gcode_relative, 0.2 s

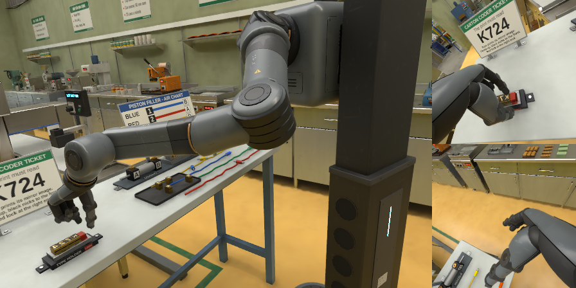R 501 -294 348, 43 60 -68, 49 -78 -38, 96, tips 17 -13 122, 29 106 123, 6 107 125, -18 107 121. L 203 676 81, 6 -9 -99, -78 -62 1, 15, tips 17 -25 123, 26 -69 125, 6 -44 75, -13 -40 66. Base. Camera -502 706 445, 82 -49 -30, -53 -84 -8

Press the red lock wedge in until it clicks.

T2 G91 G1 X-13.8 Y6.7 Z14.0 A-5.6 B-1.7 C0.2 S31.1
T2 M100 (thumb) 0.3 9.7 -0.4
T2 M100 (index) 0.8 -9.6 -0.4
